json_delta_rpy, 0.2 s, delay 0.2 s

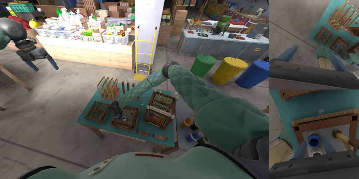R 538 103 820, 0 0 -100, 96 -30 0, 52. L 675 492 1339, 0 0 -100, 0 -100 0, 110. Base. Head -7 49. Camera 143 -2 1681, 65 -8 -76, -12 -99 1

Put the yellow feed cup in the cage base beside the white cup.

{"right": {"position": {"x": 10.0, "y": -12.9, "z": 44.2}, "rotation": {"roll": 0.1, "pitch": 0.5, "yaw": -1.2}}}
